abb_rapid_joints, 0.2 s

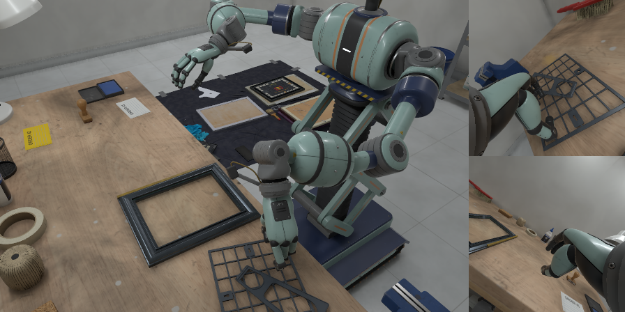R joints 93 53 -82 123 37 -70 71, 597 -162 158, 46 6 -89, 88 12 46, 41, tips 13 37 124, 21 93 125, 3 93 125, -12 94 122. L joints 70 26 -41 59 14 -105 76, 707 381 28, 0 -2 -100, -34 -94 2, 29, tips 16 -16 107, 16 -78 108, 6 -44 74, -10 -40 66. Torso joints 316. Camera 1044 738 682, -43 -65 -62, -83 55 0
T_ROB_R: MoveAbsJ [93.5,52.9,-82.5,123.1,37.4,-69.6,70.9], vmax, fine, tool0;
T_ROB_R: g_MoveTo 40.9;
T_ROB_R: Set_thumb [12.9,37.2,124.3];
T_ROB_R: Set_index [20.8,93.1,125.3];
T_ROB_R: Set_middle [3.5,93.2,125.1];
T_ROB_R: Set_ring [-12.3,93.9,121.8];
T_ROB_L: MoveAbsJ [69.8,25.8,-41.3,59.0,14.1,-104.6,76.2], vmax, fine, tool0;
T_ROB_L: g_MoveTo 29.3;
T_ROB_L: Set_thumb [16.3,-16.3,107.5];
T_ROB_L: Set_index [16.2,-77.7,107.9];
T_ROB_L: Set_middle [6.1,-43.6,73.9];
T_ROB_L: Set_ring [-10.0,-40.1,65.7];
Set_torso [316.2];

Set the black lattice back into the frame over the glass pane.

T_ROB_R: g_MoveTo 40.7;
T_ROB_R: Set_thumb [13.0,38.2,124.9];
T_ROB_R: Set_index [20.7,93.2,125.3];
T_ROB_R: Set_ring [-13.1,94.0,122.0];
T_ROB_L: MoveAbsJ [69.4,25.9,-41.3,59.1,14.0,-104.2,76.3], vmax, fine, tool0;
T_ROB_L: g_MoveTo 30.8;
T_ROB_L: Set_thumb [16.3,-15.2,107.4];
T_ROB_L: Set_index [16.2,-78.5,107.7];
T_ROB_L: Set_middle [6.0,-43.7,74.2];
T_ROB_L: Set_ring [-10.0,-40.1,65.2];
